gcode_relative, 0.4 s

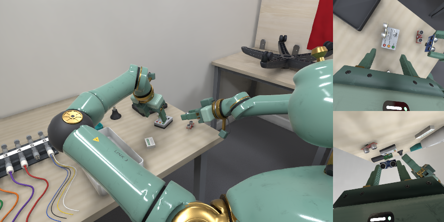R 668 207 76, 52 74 -43, -78 62 13, 44. L 680 332 67, 36 -21 -91, -53 -85 -1, 68. Camera -53 278 514, 87 1 -50, -1 -100 -4

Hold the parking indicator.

T1 G91 G1 X3.0 Y2.9 Z-3.1 A-3.3 B-5.0 C5.7 S29.9
T2 G91 G1 X0.1 Y-0.4 Z-1.2
